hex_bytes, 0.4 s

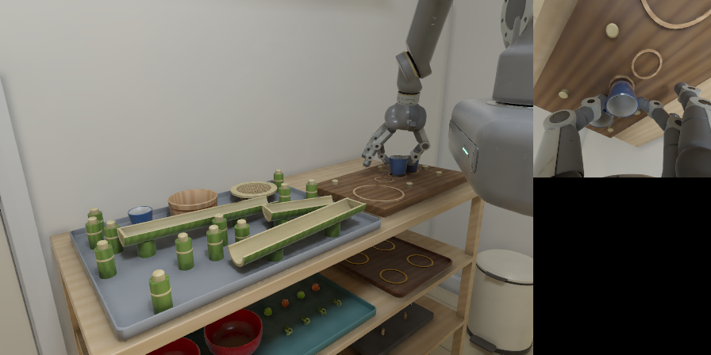R 393 271 1060, 0 98 21, -98 -4 20, 47, tips 0 -36 176, 30 95 176, 0 34 178, -30 97 176. Base. Camera 355, -1 29 96, 100 4 0

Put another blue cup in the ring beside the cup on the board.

8128078558188107FDC9D800800800800800800800800800800800800800800800
